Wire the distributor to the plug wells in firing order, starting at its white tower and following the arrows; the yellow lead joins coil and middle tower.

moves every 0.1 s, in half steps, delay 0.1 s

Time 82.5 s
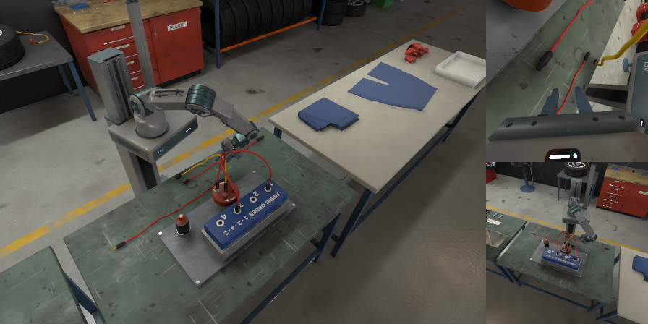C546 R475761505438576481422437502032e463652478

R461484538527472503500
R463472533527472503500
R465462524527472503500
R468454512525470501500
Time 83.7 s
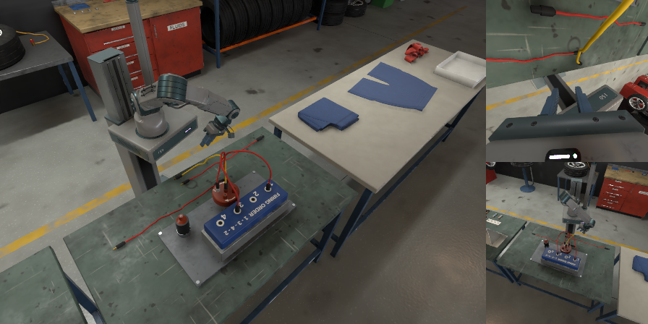C546 R457736509446583488449457425032e435634466

R478470458524468500500
R476480452524468500500
R476492449521468500500
R477504448521468500500
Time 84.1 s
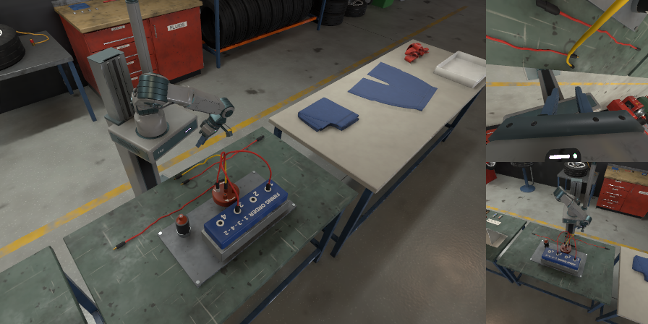C546 R452730500449586490469471409032e421633459

R477514448521468500500e444528459
R476522449521468500500
R476528455520466498500
R475536458520466498500
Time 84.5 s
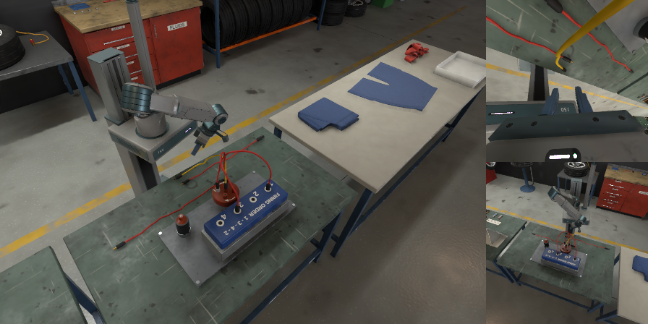C546 R448733489452587492491486401032e410639451

R473546457520466498500
R469556466517472498500
R468562483510482499500
R475550496504492499500e491536481
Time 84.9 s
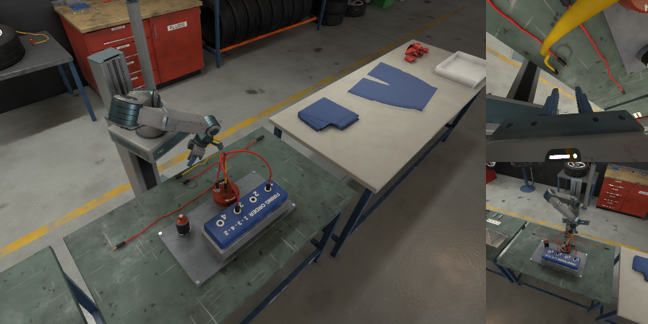C546 R442744481455589494513500401032e403648445

R487524501
R496506501
hold
hold
